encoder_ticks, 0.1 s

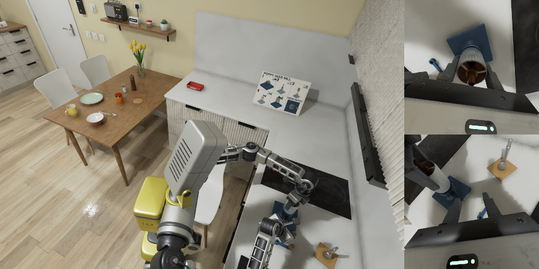R joints 60 14 -59 101 -149 78 40, 544 40 128, 66 35 -66, 47 -88 0, 50. L joints 95 22 -92 56 -86 93 163, 581 170 127, 0 0 -100, 78 63 0, 57. Torso joints 439. Base. Camera 143 -414 1058, -6 74 -68, 99 13 6
2727,2212,1376,3193,347,2933,2502,50,3134,2297,1004,2685,1068,3109,3902,57,439,0,0,2048

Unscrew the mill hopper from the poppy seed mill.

2727,2212,1376,3193,347,2933,2502,50,3134,2297,1004,2685,1068,3108,3901,47,439,0,0,2048
